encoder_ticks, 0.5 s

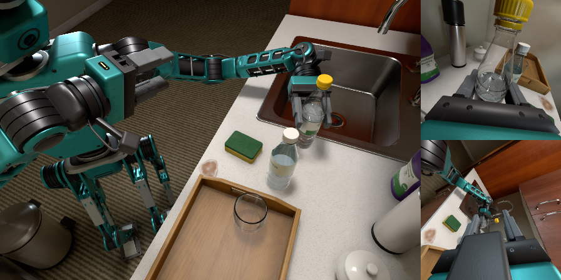R joints 89 -7 -63 88 -56 47 71, 249 269 349, -49 85 -21, 10 30 95, 51. L joints -32 46 72 89 -60 78 -63, 309 590 141, 89 -39 -22, -40 -92 0, 56. Torso joints 197. Camera 631 242 616, -60 16 -78, 33 94 -6
3064,1967,1333,3045,1407,2581,2859,51,1679,2569,2866,3055,1364,2939,1336,56,197

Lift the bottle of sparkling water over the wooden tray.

3120,1980,1294,3042,1424,2582,2997,51,1652,2557,2897,3136,1375,2984,1344,52,197
